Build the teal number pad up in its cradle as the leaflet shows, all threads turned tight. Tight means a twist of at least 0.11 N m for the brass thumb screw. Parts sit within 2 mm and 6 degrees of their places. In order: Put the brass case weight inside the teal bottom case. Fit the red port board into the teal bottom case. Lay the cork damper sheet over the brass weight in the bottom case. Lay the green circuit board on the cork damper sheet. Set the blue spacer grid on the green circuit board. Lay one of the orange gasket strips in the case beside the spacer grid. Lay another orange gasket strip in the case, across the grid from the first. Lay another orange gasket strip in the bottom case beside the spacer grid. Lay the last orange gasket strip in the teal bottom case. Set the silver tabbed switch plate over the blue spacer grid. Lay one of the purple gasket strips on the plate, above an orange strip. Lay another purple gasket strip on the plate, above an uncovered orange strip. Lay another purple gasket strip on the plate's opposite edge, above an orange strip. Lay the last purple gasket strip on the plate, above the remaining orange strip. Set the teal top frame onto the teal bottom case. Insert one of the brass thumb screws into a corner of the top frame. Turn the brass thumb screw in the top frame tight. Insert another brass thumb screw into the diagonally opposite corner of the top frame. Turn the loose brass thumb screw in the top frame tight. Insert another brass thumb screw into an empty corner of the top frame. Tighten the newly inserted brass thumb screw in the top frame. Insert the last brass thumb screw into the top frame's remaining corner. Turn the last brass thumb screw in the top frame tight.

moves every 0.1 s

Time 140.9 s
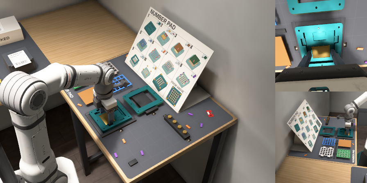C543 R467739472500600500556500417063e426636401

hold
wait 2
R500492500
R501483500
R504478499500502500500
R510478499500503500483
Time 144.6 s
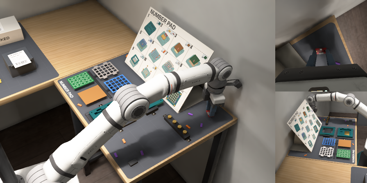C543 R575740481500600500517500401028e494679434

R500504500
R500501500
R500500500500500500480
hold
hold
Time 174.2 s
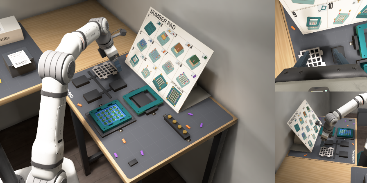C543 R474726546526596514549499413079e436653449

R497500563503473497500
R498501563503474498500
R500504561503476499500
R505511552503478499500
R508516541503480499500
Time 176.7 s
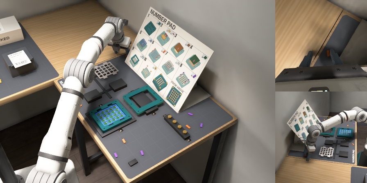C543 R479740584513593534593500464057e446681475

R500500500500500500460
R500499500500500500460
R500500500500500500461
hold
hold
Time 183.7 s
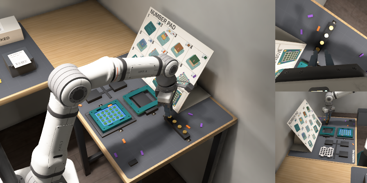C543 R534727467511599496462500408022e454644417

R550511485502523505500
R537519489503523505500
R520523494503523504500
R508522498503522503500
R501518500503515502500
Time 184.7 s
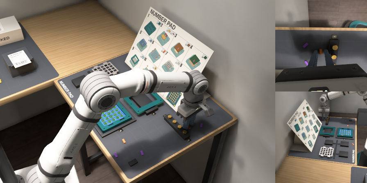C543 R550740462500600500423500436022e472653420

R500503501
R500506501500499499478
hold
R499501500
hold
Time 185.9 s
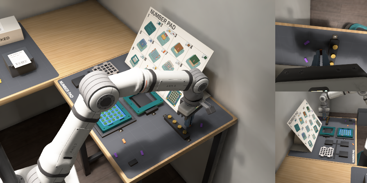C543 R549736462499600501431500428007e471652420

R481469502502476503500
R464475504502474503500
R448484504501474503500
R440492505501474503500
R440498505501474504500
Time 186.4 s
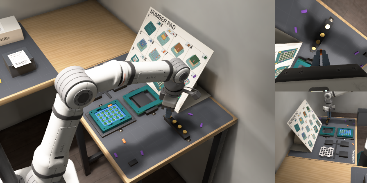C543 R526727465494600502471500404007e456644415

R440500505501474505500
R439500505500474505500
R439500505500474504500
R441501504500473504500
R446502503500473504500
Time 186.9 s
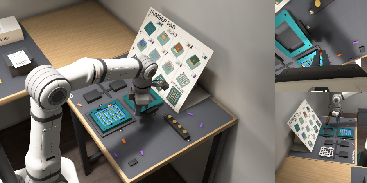C543 R495727467487599498519500402007e439639410

R454504503499474504500
R467509502498474504500
R479513501498476504500
R491513500499483503500
R497510499500492502500
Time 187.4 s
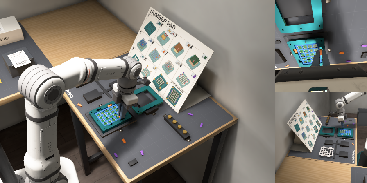C543 R482732468484598490555500417007e435638409

R500505500500497501500
hold
R500500500
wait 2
R501502500500501499500
R501505501
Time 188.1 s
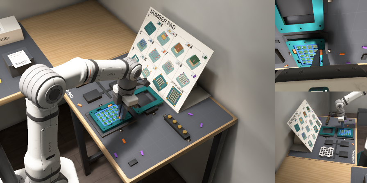C543 R482733468484598489556501417007e436638410

R501506501
R501506500
R501503500
R501501500501500499500
R501501500503500496500
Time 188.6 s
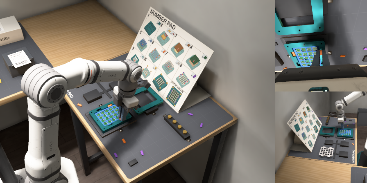C543 R483736468484598490556500417007e436638411

R501501500506500492500
R501501500507500489500
R502501499507500489500
hold
R501500499502500498500
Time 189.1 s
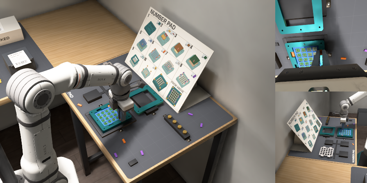C543 R483736468500600500556500417007e430637404

hold
hold
R501500500499500500510
R501500500499500500506
hold
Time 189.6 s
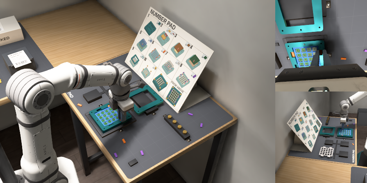C543 R483736468500600500556500417016e430637403

hold
hold
hold
R499491500500505500500
R497482501500510500500
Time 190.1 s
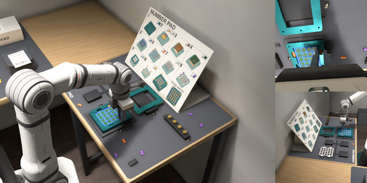C543 R483735468500600500554500416013e429636403

R485479507500516500500
R472482514500520500509
R459488521500523500500
R452494524500523500500
R449498527500523500500
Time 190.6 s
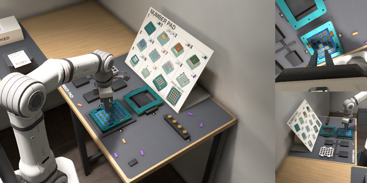C543 R465727477501600500517500401022e425636400

R448499527500523500500
R448502527500523501500
R449505526501523501500
R456512522501523501500
R465519517500523500500
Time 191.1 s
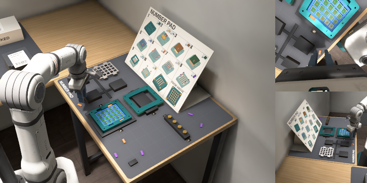C543 R440730490501600500475500403022e424636405

R480523511500523500500
R491523505501522501500
R498518501501516501500
R500512500500508500500
R500506500
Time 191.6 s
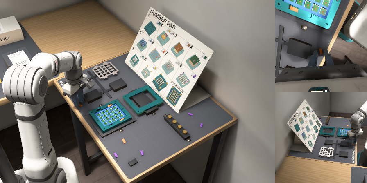C543 R436739493500600500450500414022e424637411

hold
hold
hold
R501503500500497501500
R501506500500494501478
R500505501
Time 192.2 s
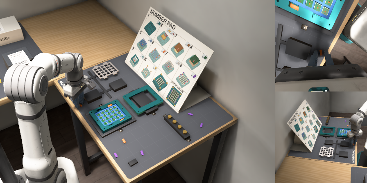C543 R436741493500600500454500411021e425637412

hold
R500500500
hold
hold
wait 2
R500491500500493499500
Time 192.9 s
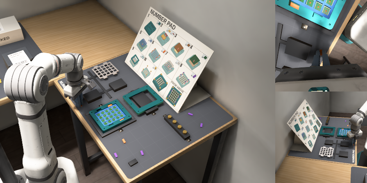C543 R436741493500600500454500411007e425637412

R501480499499486498500
R507470496499478496500
R515468492499472495500
R526475486499469495500
R536486482500469495500
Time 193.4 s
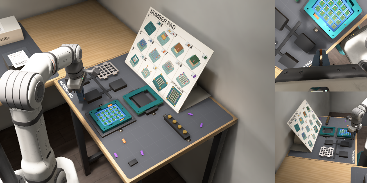C543 R442728489507600500494501400007e424636404

R540496480500469495500
R538502480501469495500
R529508486502468495500
R519513492502470495500
R508513497501479496500
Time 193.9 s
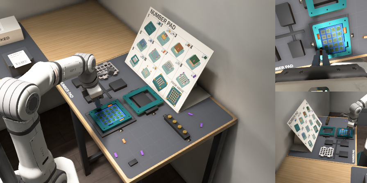C543 R459730481513599508548501412007e422636396

R502511499501490498500
hold
R500502500500499500500
hold
hold
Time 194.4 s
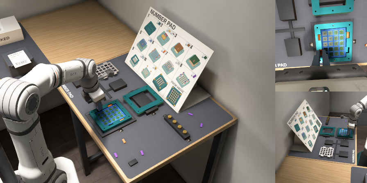C543 R459733481514598510556500417007e422636396

R499503501
R499506501
R499506501
R499504500
R499503499500500499500
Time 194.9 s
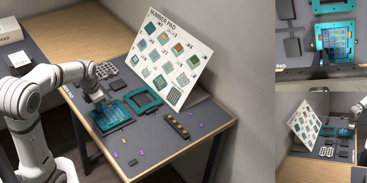C543 R459735481514598510556501417007e423636397

R499502499499500500500
R498500499497500504500
R499501500495500508500
R500501501494500510500
R500501502494500509500
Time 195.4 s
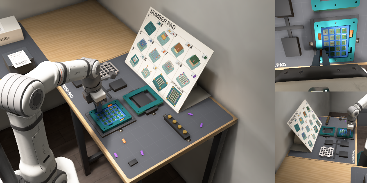C543 R458736481505600504556500417007e425636401

R500501502496500506500
hold
hold
R499500501500500499510
R499500501500500500506
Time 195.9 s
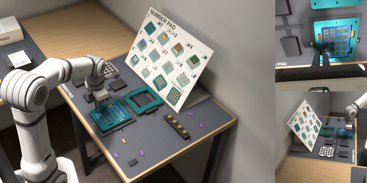C543 R459736481500600500556500417007e426636404

hold
hold
hold
hold
R501491499500494499500
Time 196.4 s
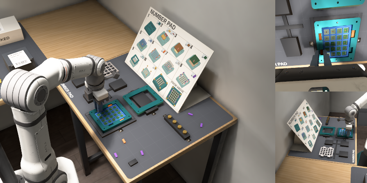C543 R458736481500600500557500418013e426636404

R503482496500487499500
R510478486500480500500
R518481476500474500509
R524488468500471500500
R527494464500471500500
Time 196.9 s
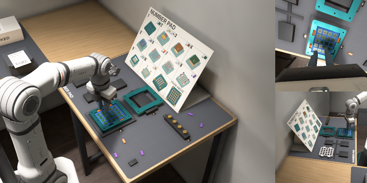C543 R465727472500600501583500444022e423636396

R528498462499471500500
R528499462499471500500
R528502462499471500500
R528505463500471500500
R526512466500470499500
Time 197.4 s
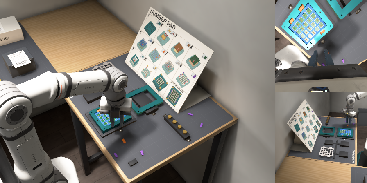C543 R479728452499600501600501493022e418636391

R522519471500470499500
R515523482499471499500
R507523492499472499500
R502518498499480500500
R500512499500490500500
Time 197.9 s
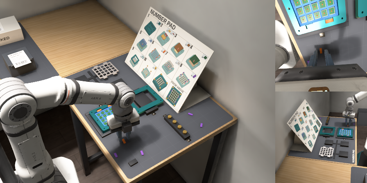C543 R486738444500600500591500542022e421636394

R500506500
hold
hold
R500503500
R500506500500501500478
R500505500
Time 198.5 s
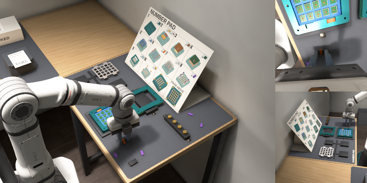C543 R486741444500600500590500543022e422636394

hold
hold
hold
hold
hold
hold
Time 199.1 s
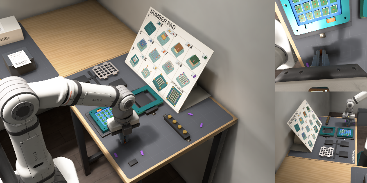C543 R486741444500600500591500542007e422636395

R500491500501509500500
R499480501502518501500
R496471505504529501500
R492469510505537501500
R485475518505541500500
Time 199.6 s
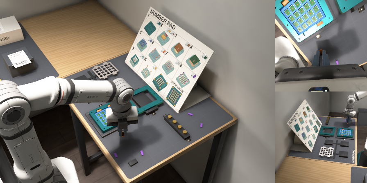C543 R484731446500600506600499505007e416636390

R478486525505541500500
R476496530506541499500
R477502528506542498500
R482509521505542497500
R489514514505540496500
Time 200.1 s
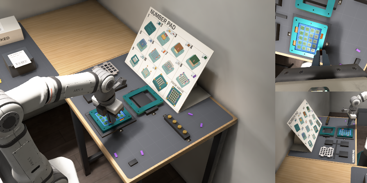C543 R473729459510599511576499435007e414637384

R496514507504528497500
R499510502502514499500
R500506500501505500500
R500502500
hold
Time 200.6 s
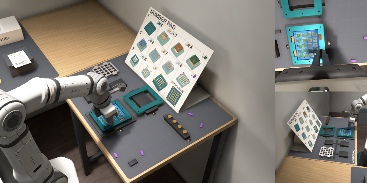C543 R472733461516598511556500417007e415637385

hold
R500502500
R500505500499500500500
R500506500
R500505500
R499503499
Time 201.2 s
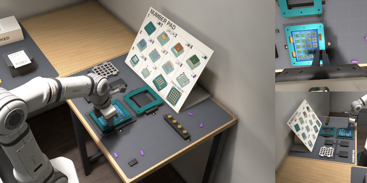C543 R472735461516598511556500417007e416636386

hold
R499500499497500504500
R500501499494500508500
R501501499493500511500
R501501499493500510500
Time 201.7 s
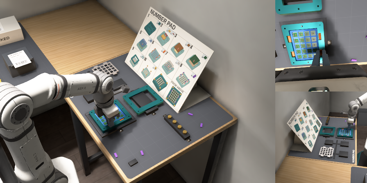C543 R472736461506600504556500417007e419636391

R501501500496500506500
hold
hold
hold
R500500499499500500510
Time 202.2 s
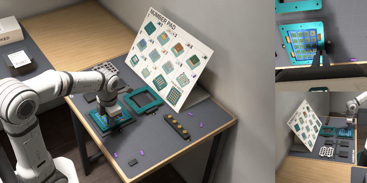C543 R472736461501600501556500417007e421636394

R500500499499500500506
hold
hold
hold
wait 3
R500491501500505500500
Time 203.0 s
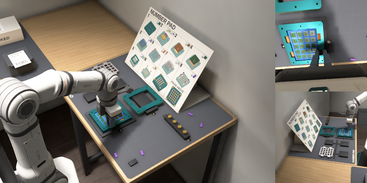C543 R472736460501600500555499417013e422636394

R499482504500511500500
R498478516501518500500
R497481531500522500540
R496488546500524501540
R494494555500525501540
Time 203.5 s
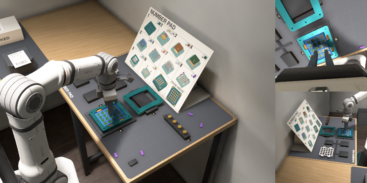C543 R471727472501600500527500404022e425636399

R494498558500525500540
R493500559500525500540
R493500559501525500540
R494500559501525500540
R494500559501525500540
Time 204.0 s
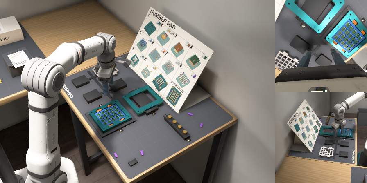C543 R468727506500600499477499403071e434640422

R494501559501525500540
R494501559501525500534
R494502558501525500500
R494506552501525500500
R495511543501525500500
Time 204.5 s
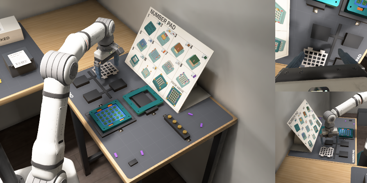C543 R465728535500600500436500423110e438652446

R497516528501525500500
R499519515501523500500
R500515505501516500500
R499511501500508500500
R500505500
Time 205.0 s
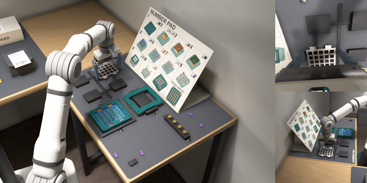C543 R464736541500600500417500445110e440657454

R500502500
hold
hold
R500504500
R501507500500500500482
R501506500
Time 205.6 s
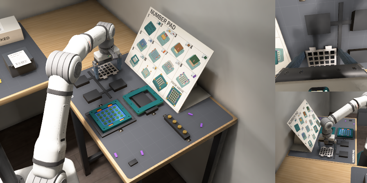C543 R464738541500600500417500445108e440658454

hold
hold
R500501500
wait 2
R500491499500500499500
R500482497
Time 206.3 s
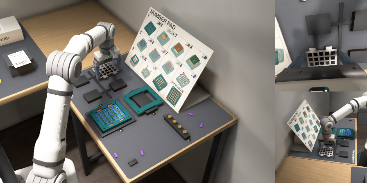C543 R465736541500600500417500445102e440657454

R502475486499500498500
R505475472499500498500
R508481455499500498500
R510489442498500498500
R511496436498500498500
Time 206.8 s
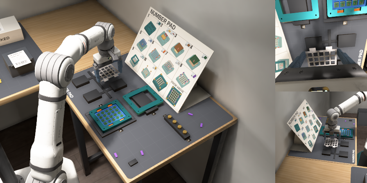C543 R468727520504600498417502445102e437647439

R511499435498500498500
R511499435498500498500
R510499435498500498500
R510500435498500497500
R511500436498500497500
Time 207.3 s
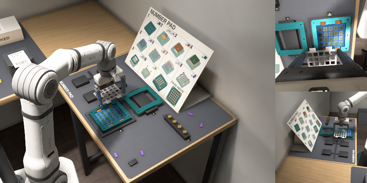C543 R473727490507600496417504444102e431638412

R510500444497500498500
R508501453497500498500
R506505466498500498500
R504507477498500498500
R503509489
